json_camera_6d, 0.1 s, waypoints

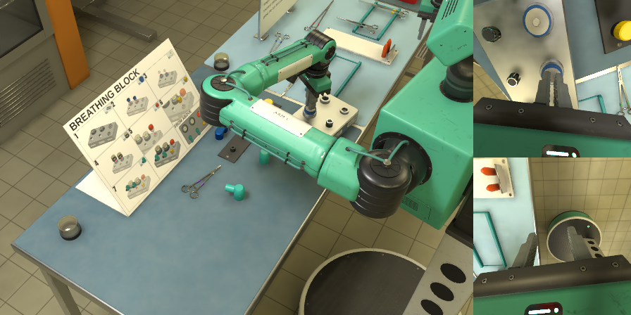R 604 -376 1643, 0 67 75, 92 29 -26, 49. L 222 -161 1576, 0 67 74, -41 -68 61, 7. Base. Camera 1158, 0 -67 -75
{"right": {"position": [0.604, -0.376, 1.643], "rotation": [0.385, -0.687, 0.616, 0.923, 0.288, -0.255], "gripper": 0.049}, "left": {"position": [0.222, -0.161, 1.576], "rotation": [-0.911, 0.306, -0.276, -0.412, -0.677, 0.609], "gripper": 0.007}, "base": [0.000, 0.000, 0.000]}

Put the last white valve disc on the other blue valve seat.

{"right": {"position": [0.604, -0.376, 1.643], "rotation": [0.381, -0.695, 0.610, 0.924, 0.289, -0.249], "gripper": 0.049}, "left": {"position": [0.222, -0.160, 1.578], "rotation": [-0.911, 0.307, -0.276, -0.413, -0.678, 0.609], "gripper": 0.022}, "base": [0.000, 0.000, 0.000]}
